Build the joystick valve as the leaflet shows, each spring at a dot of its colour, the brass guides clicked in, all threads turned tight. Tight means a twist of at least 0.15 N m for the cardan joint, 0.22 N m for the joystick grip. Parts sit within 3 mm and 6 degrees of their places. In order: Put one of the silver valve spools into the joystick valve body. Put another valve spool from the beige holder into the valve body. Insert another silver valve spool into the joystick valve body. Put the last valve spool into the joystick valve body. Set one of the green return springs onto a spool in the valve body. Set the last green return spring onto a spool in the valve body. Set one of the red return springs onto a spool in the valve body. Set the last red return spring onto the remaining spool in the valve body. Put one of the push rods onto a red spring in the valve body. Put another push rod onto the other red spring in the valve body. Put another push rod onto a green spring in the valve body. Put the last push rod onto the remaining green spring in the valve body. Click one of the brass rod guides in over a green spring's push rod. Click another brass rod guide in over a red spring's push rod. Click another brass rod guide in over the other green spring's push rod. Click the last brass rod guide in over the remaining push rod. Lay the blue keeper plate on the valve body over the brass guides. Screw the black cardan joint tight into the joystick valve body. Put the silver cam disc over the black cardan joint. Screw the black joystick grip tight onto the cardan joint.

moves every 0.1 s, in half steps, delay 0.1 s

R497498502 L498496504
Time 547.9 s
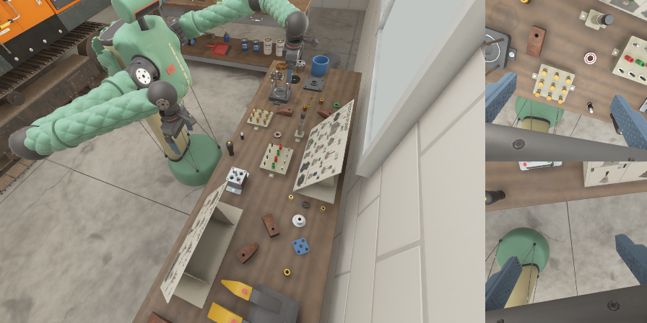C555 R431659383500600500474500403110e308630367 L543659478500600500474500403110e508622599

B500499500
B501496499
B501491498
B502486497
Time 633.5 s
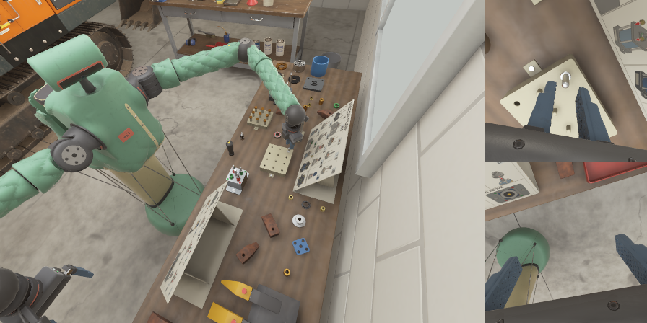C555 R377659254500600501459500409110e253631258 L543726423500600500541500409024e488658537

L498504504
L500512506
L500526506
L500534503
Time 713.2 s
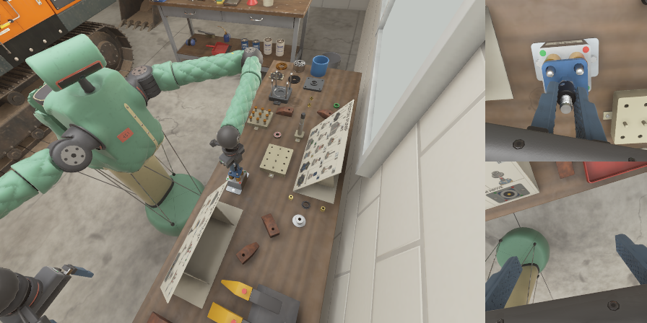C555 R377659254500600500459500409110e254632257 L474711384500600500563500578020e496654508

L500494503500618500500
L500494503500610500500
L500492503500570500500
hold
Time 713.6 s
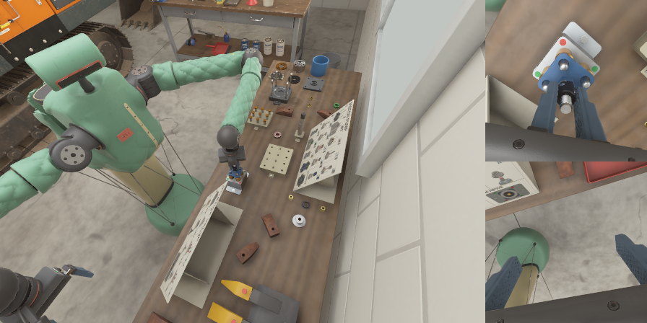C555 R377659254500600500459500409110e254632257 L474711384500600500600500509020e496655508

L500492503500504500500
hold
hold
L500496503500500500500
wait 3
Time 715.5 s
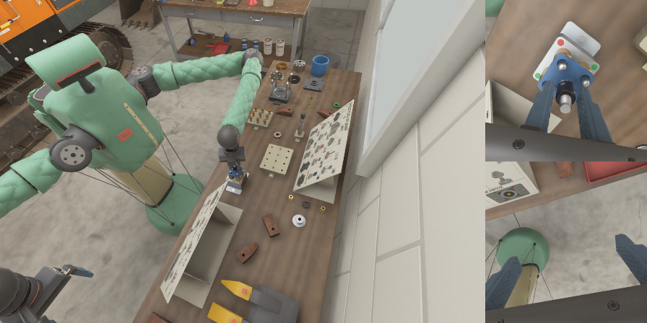C555 R377659254500600500459500409110e254632257 L474711384500600500600500508028e496656508

L500496503500390500500
L500498503500388500500e500494489
L498498504500386500500
L497496503500386497500
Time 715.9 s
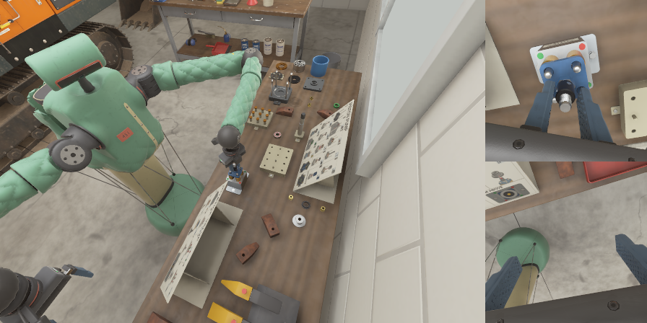C555 R377659254500600500459500409110e254632257 L474711384499600500566500575028e496655508

L500496503500386497500e502500490
L499498501500388500500
L500498503499384501500e500496492
L498498504500386500500
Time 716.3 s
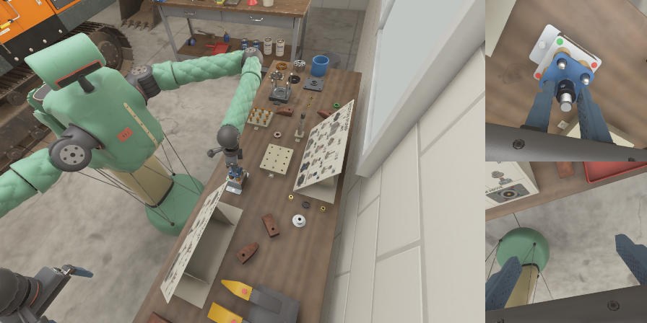C555 R377659254500600500459500409110e253631257 L474711383500600500492500600028e496655508

L500496503500384500500
L499496501500386500500e502498493
L500498503500384500500
L498498504500384500500
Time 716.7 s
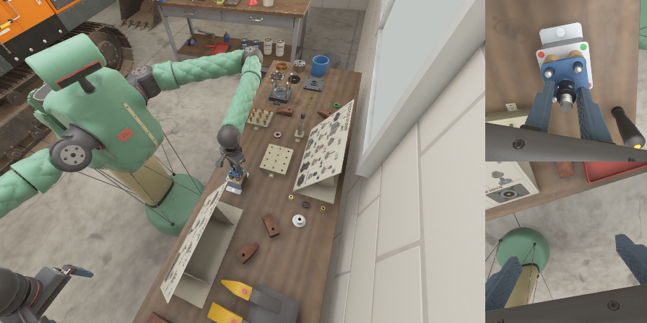C555 R377659254500600500459500409110e254632257 L474711383500600500422500563028e496654508

L497500503500384500500e502500493
L499498501500386500500
L499496501500386500500e502492493
L500498503500386500500
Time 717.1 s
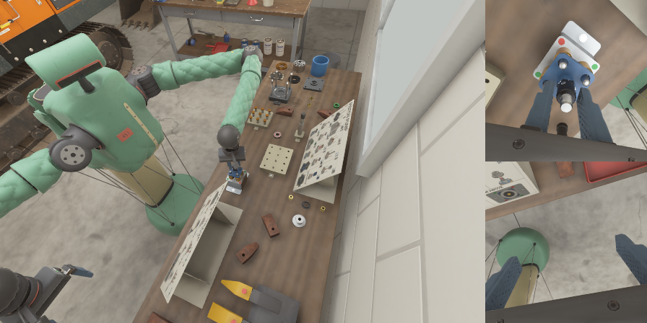C555 R377659254500600500459500409110e254632257 L474711383500600500401500486028e496652508

L500496503500386500500
L500498503500386500500e500498489
L500498503500384500500
L497498503500384500500
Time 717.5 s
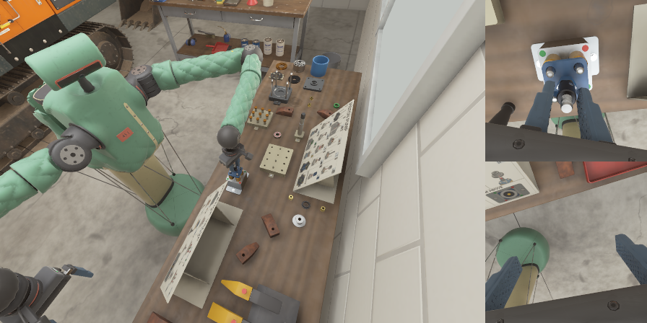C555 R377659254500600500459500409110e254631257 L475711383500600500442500419028e496651508

L497496503500386500500e502496493
L498498504499386499500
L500496503499386499500e500490492
L498500504500406500500
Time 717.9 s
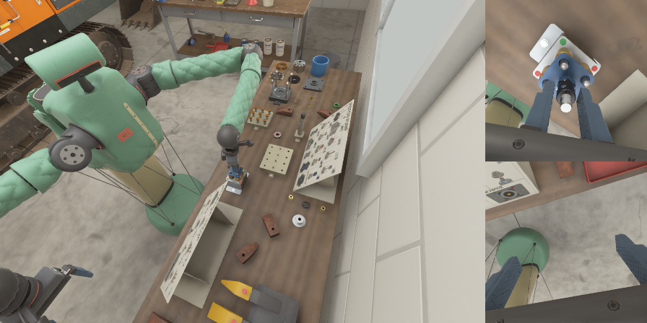C555 R377659254500600500459500409110e254631257 L474711384500600500520500402028e496650508

L499496501500450500500
L499498501500484500500
hold
L500498503500500500484
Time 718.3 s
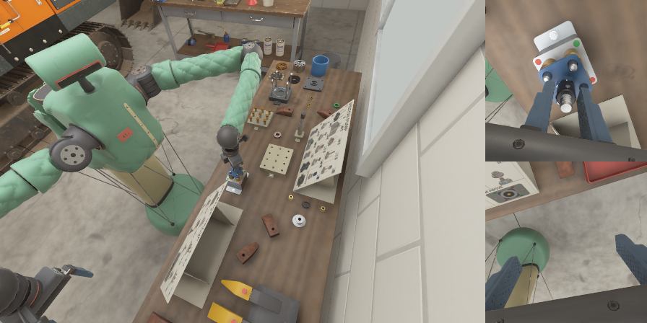C555 R377659254500600500459500409110e254632257 L474711383500600500550500414028e496649508

hold
L498496504
hold
hold
hold
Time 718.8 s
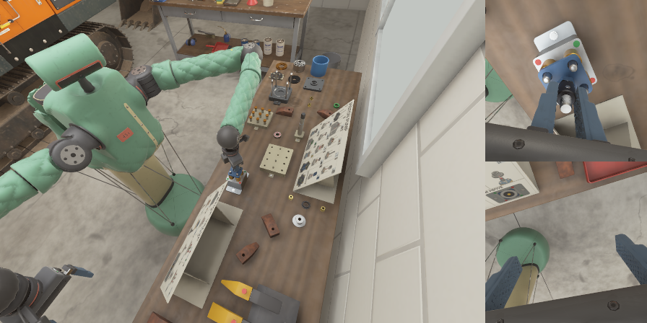C555 R377659254500600500459500409110e254632257 L474711383500600500550500413020e496649508

hold
L500496503500544500500
L500496503500588500500e502510490
L498496504500612500500
L498496504500610500500e502506493
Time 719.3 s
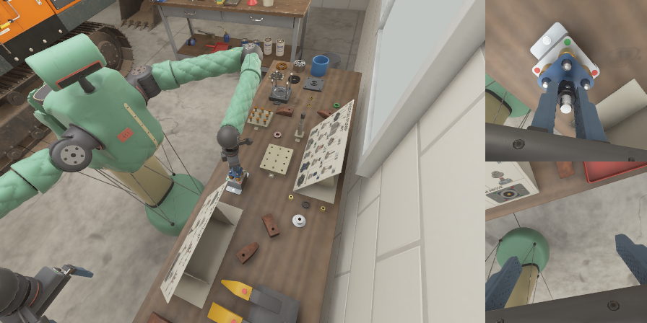C555 R377659254500600500459500409110e254632257 L474711383500600500523500403020e496650508

L498496504500612500500
L498496504500612500500
L498496504500612500500e502510490
L498496504501612501500
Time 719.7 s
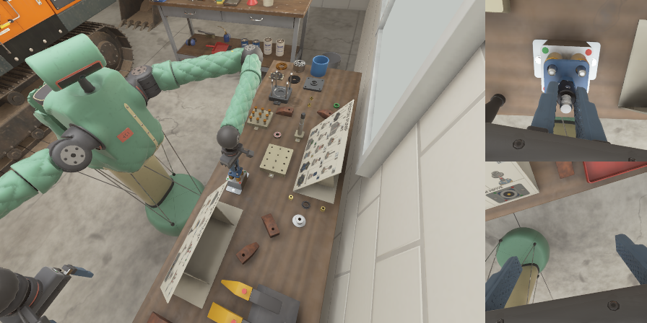C555 R377659254500600500459500409110e254632257 L474711383500600500439500421020e496651508

L498496504501610501500e502506487
L498496504500612500500
L498496504500612500500e502508490
L498496504501612501500
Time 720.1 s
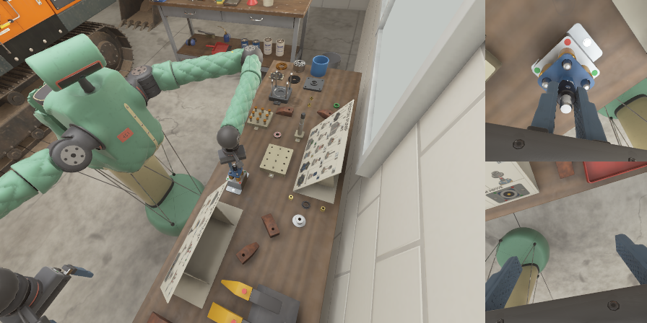C555 R377659254500600500459500409110e254632257 L474711383500600500401500487020e496652508

L498496504500614500500e502506490
L498496504500612500500
L498496504500612500500
L498496504500612500500e502508490
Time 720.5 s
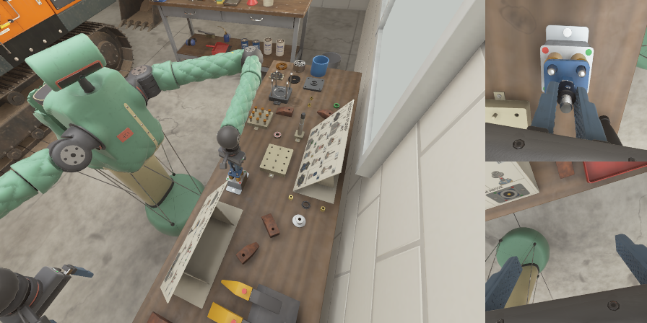C555 R377659254500600500459500409110e254632257 L474711383500600500421500562020e496653508

L498496504500610500500
L500496503500612500500e502502490
L500496503500614500500
L500496503500612500500
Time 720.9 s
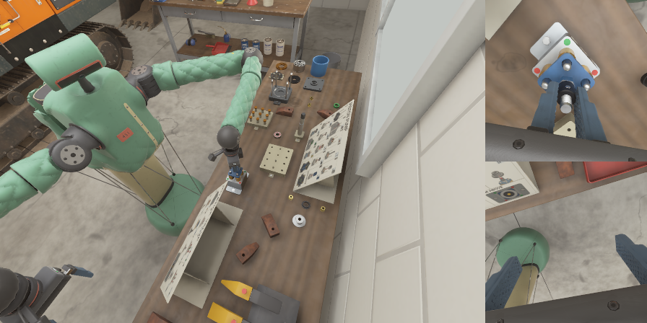C555 R377659254500600500459500409110e254632257 L474711383500600500478500598020e496654508

L500496503500610500500e502508490
L500496503500610500500
L500496503500612500500e502502493
L500496503500614500500
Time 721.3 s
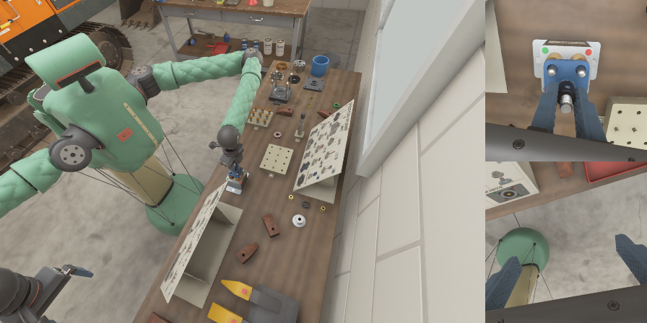C555 R377659254500600500459500409110e254631257 L474712383500600500562500578020e496655508

L500496503500610500500
L500496503500602500500e502506490
L500496503500568500500
hold
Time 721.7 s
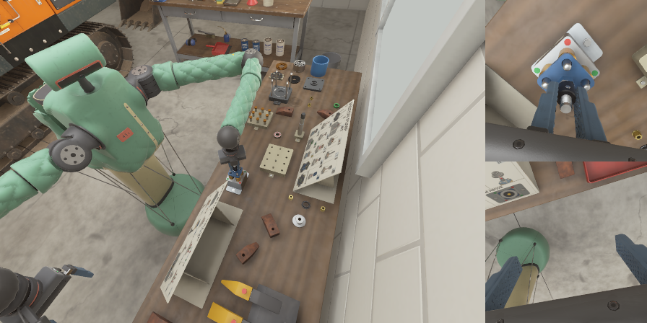C555 R377659254500600500459500409110e254632257 L474712384500600500599500516020e496656508

hold
hold
L500496503500500500510
L500496503500500500508
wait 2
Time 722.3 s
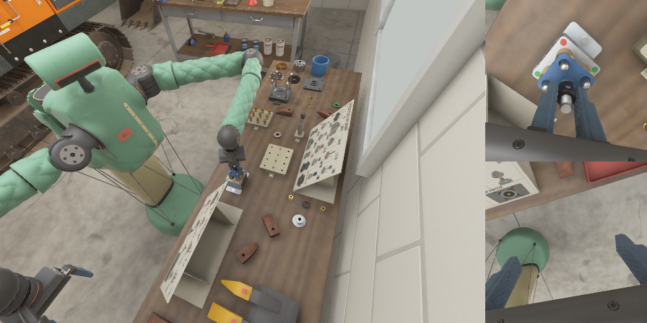C555 R377659254500600500459500409110e253631257 L474712384500600500599500510028e496656508

L497498503500492500500
L497498503500456500500
L497498503500416500500e502500493
L500498503500394500500
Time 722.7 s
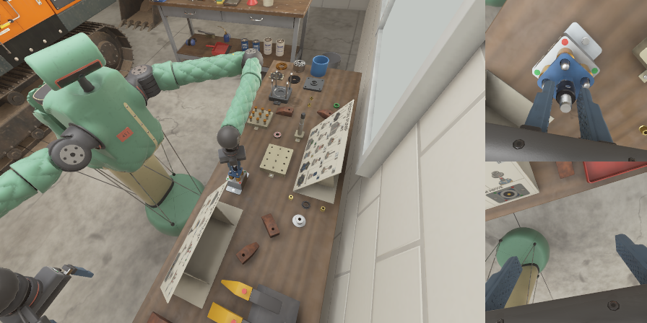C555 R377659254500600500459500409110e253631257 L474711384500600500598500522028e496656508

L500496503500388500500e500494489
L498498504500388500500
L499496501501388499500
L499496501501390499500e502498487
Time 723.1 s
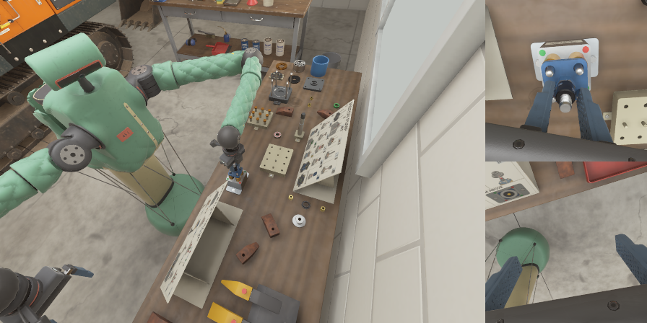C555 R377659254500600500459500409110e254632257 L474712384499600500555500584028e496655508

L499498501499388499500
L498498504499390499500e500498492
L498496504500388500500
L500496503500388500500e502498493
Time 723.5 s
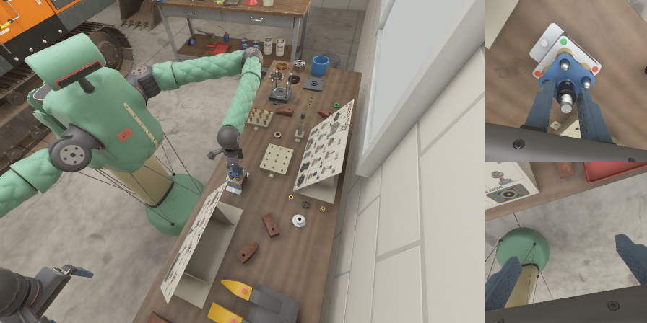C555 R377659254500600500459500409110e254631257 L474712383500600500480500598028e496654508

L500498503500386500500
L500498503500386500500e500496489
L497498503500390500500
L500496503500390500500
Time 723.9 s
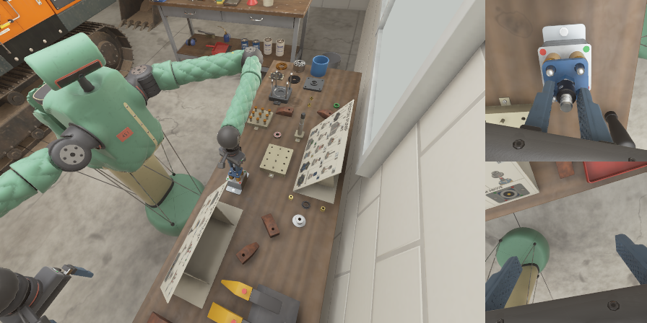C555 R377659254500600500459500409110e254631257 L474712384500600500416500554028e496654508

L500496503500388500500e502496496
L500498503500386500500
L497498503500390500500
L497498503500388500500e502500493
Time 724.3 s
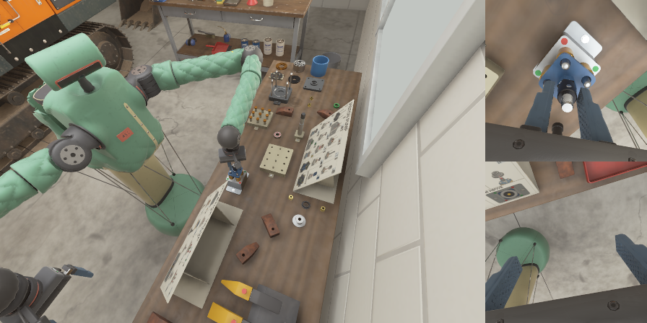C555 R377659254500600500459500409110e254631257 L475711384500600500402500479028e496652508

L500498503499388499500
L500496503499388499500e500494492
L499498501500390500500
L499496501500388500500e502494493
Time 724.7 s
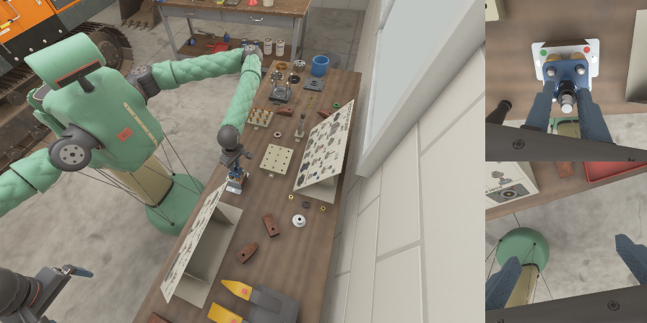C555 R377659254500600500459500409110e253631257 L474712384500600500446500416028e496651508

L500498503500388500500
L498496504500388500500
L498498504500394500500e500498489
L500498503500432500500
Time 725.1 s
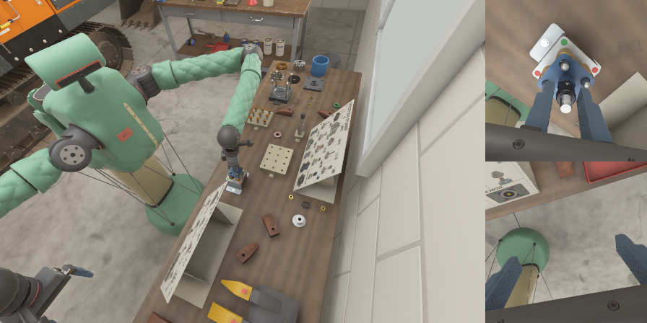C555 R377659254500600500459500409110e254631257 L474711383500600500522500402028e496650508

hold
hold
L497496503499500499484
hold
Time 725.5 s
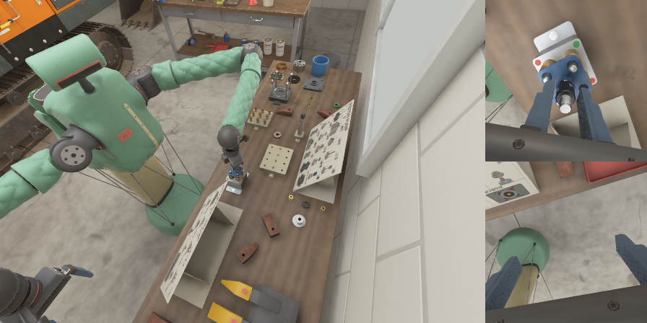C555 R377659254500600500459500409110e254632257 L475711383500600500550500413028e496649508

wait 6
L498498504
hold
hold
L498498504500544500500
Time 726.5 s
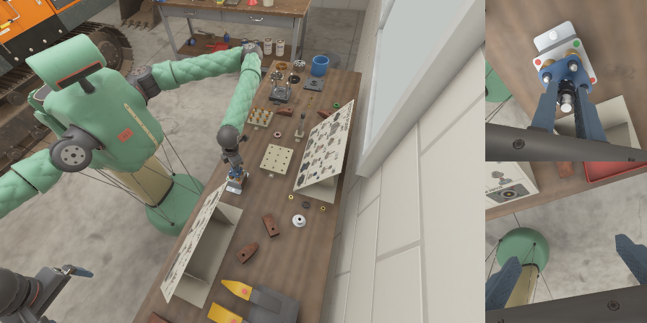C555 R377659254500600500459500409110e254632257 L474711383501600500550500413020e496649508

L498498504500588500500e502508490
L498498504500610500500
L498498504500614500500
L498498504500612500500e502510490
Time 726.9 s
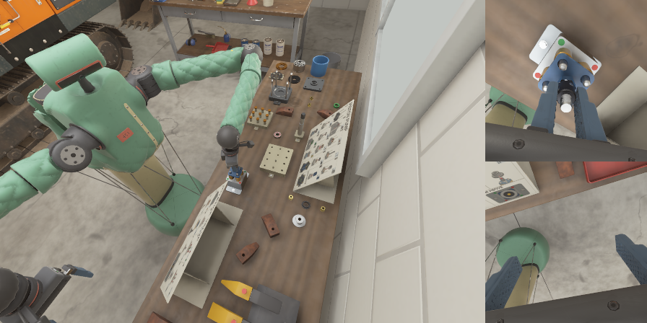C555 R377659254500600500459500409110e254632257 L474711383500600500494500400020e496650508

L498498504501612501500
L498498504501614501500e502506487
L498498504500614500500
L500498506500612500500
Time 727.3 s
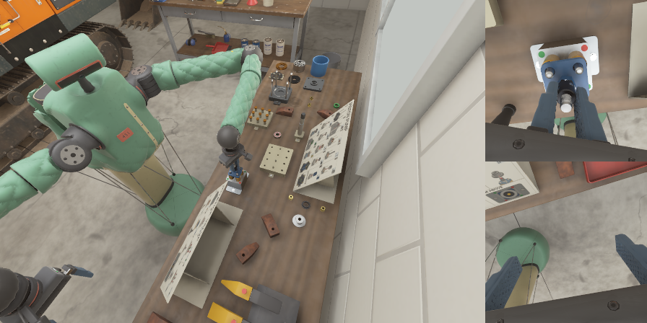C555 R377659254500600500459500409110e254632257 L474711383500600500425500434020e496652508

L500498506500612500500e502508493
L500498506500612500500
L498498504500614500500
L500498506500612500500e502506493
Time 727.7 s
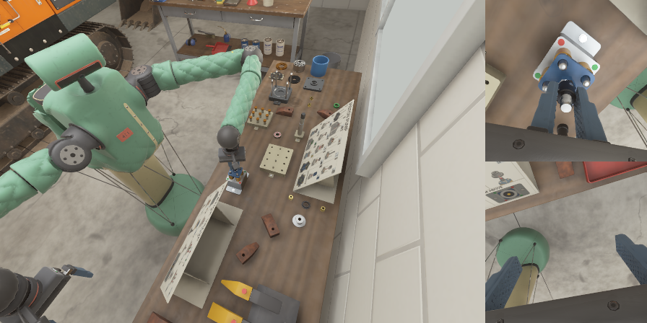C555 R377659254500600500459500409110e254631257 L474711383500600500400500507020e496653508

L500498506500612500500
L500498506501612499500
L500498506501612499500e502506487
L500498506500612500500
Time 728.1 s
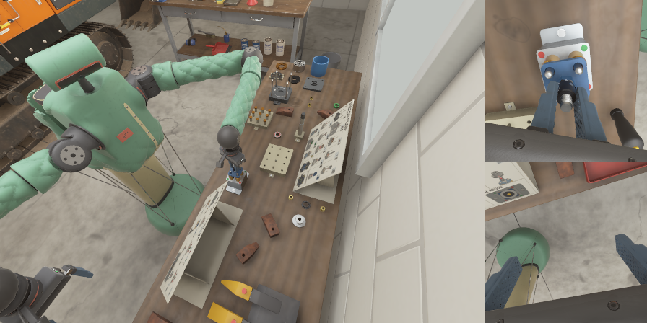C555 R377659254500600500459500409110e254632257 L474712383500600500435500576020e496654508

L500498506500612500500
L500498506501612499500e502506487
L500498506500612500500
L500498506500610500500e502502493
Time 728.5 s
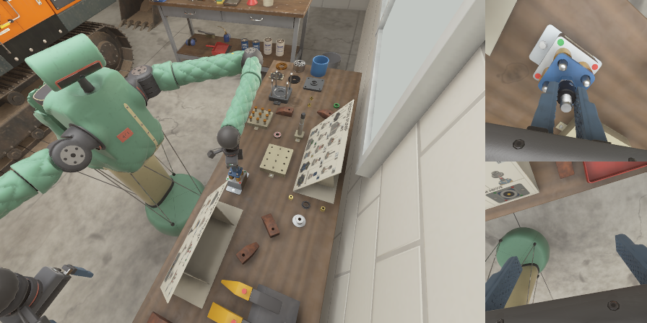C555 R377659254500600500459500409110e254632257 L474712383500600500508500600020e496655508

L500498506501612499500
L500498506500612500500
L500498506500614500500e502506493
L500498506500612500500
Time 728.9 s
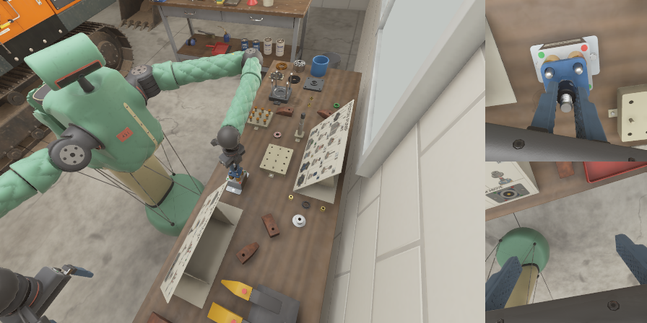C555 R377659254500600500459500409110e254631257 L474712383500600500576500564020e496656508

L500498506500604500500
L500498506500566500500
L500498506500526500500
hold
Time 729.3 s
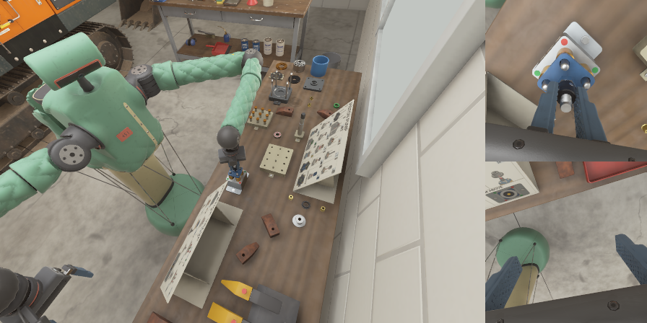C555 R377659254500600500459500409110e253631257 L474712383500600500599500511020e496657508

hold
L500498503500500500500
hold
hold
hold
L500498503500500500500
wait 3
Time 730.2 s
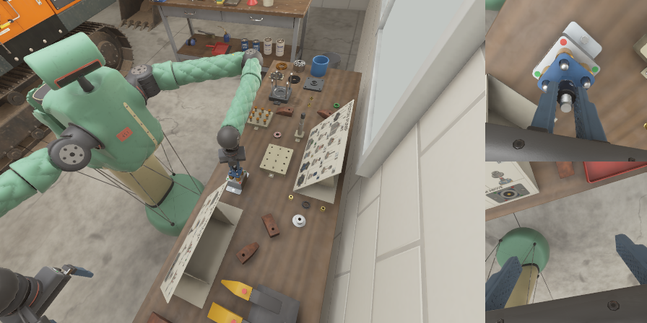C555 R377659254500600500459500409110e253631257 L474712383500600500600500510020e496657508

L499498501500500500510
L499498501500500500508
hold
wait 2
L498496504500472500500
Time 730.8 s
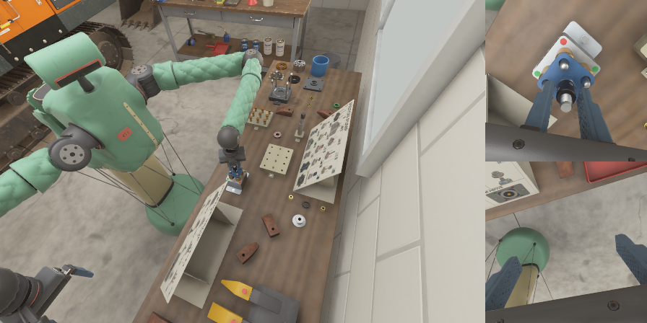C555 R377659254500600500459500409110e253631257 L474712383500600500600500510028e496657508

L500496506500432500500
L500498506499402499500e500500492
L498498504499392499500
L498496504500390500500
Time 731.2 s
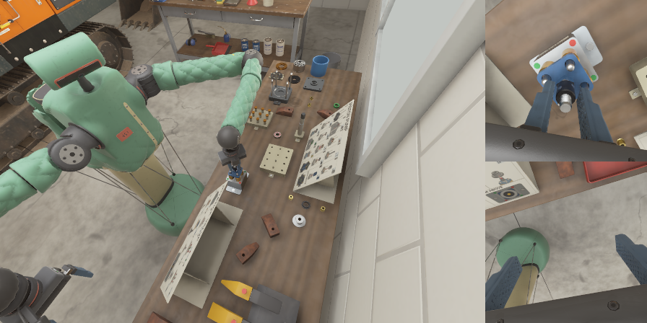C555 R377659254500600500459500409110e253631257 L474712384500600500588500548028e496657508

L498498504500388500500e500498489
L500498503500388500500
L499496501500388500500
L499496501500388500500e502498490
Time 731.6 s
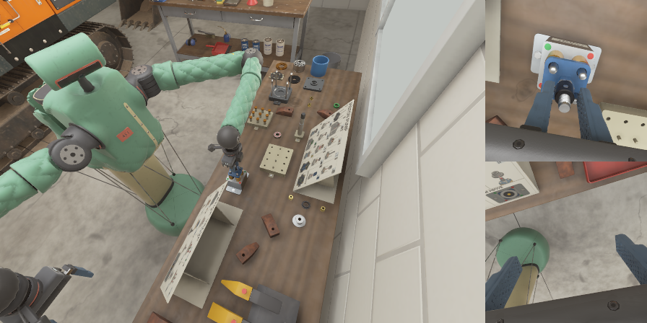C555 R377659254500600500459500409110e254632257 L474712384500600500528500596028e496656508

L497498503500388500500
L498498504500390500500
L498498504500390500500e502504496
L500498503500390500500
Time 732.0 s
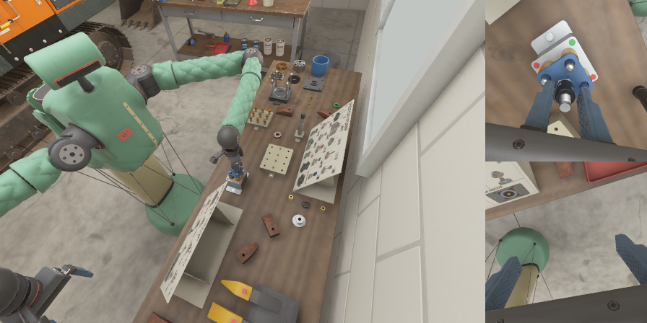C555 R377659254500600500459500409110e253631257 L474712384500600500452500588028e496656508

L499498501500390500500e502498493
L499498501500388500500
L499496501500388500500
L500496503500388500500e502502493
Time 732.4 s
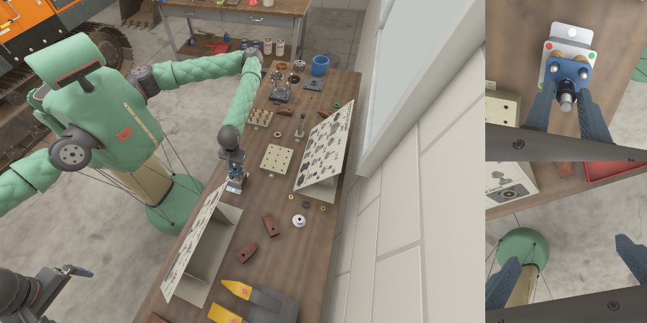C555 R377659254500600500459500409110e253631257 L474712384500600500404500528028e496655508

L500496503500388500500
L498498504500390500500e500494492
L497500503500390500500
L500496503500388500500
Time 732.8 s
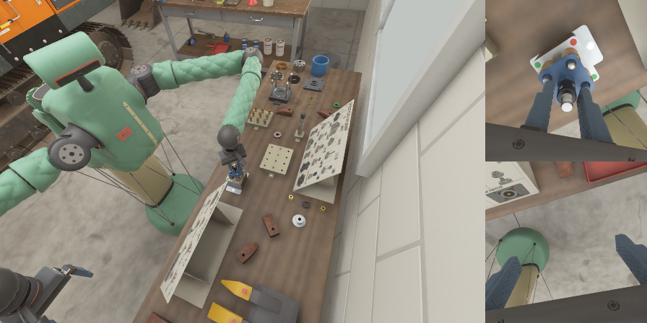C555 R377659254500600500459500409110e253631257 L474712384500600500408500461028e496654508

L500494503500388500500
L498498504500388500500e502500493
L497498503499390499500
L499498501499390499500e502494493
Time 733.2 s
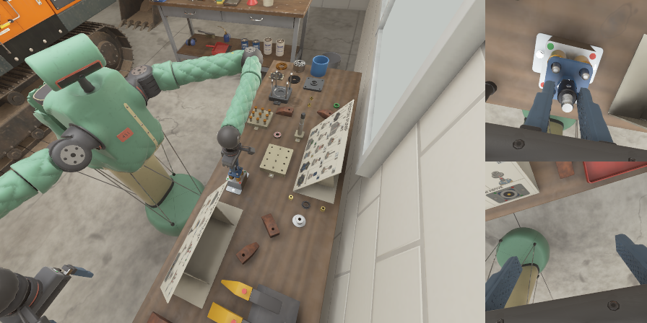C555 R377659254500600500459500409110e254631257 L474712384500600500464500407028e496654508

L500500503500388500500
L500496503500414500500
L499498501500456500500
L499498501500486500500
